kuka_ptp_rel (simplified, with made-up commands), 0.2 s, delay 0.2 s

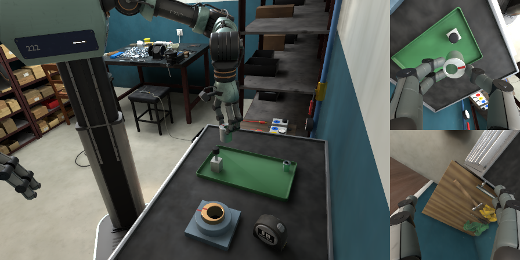R joints 61 -20 53 -10 -115 -77, 641 -53 260, 0 0 -100, 0 100 0, 126, tips 0 -75 146, 12 74 147, -12 74 147. L joints -6 69 112 68 -92 35, 396 456 154, 0 0 -100, -97 -25 0, 29, tips 0 24 145, 12 -23 146, -12 -22 146. Torso joints 920. Base. Camera 1017 240 538, -84 16 -51, 23 97 -8

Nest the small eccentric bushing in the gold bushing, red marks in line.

R: PTP_REL {A1 0.02, A2 -0.01, A3 -0.06, A4 0.00, A5 0.04, A6 0.02}
L: PTP_REL {A1 7.99, A2 -11.35, A3 -3.29, A4 -10.86, A5 -7.85, A6 -1.82}
L: GRIP(14.1)
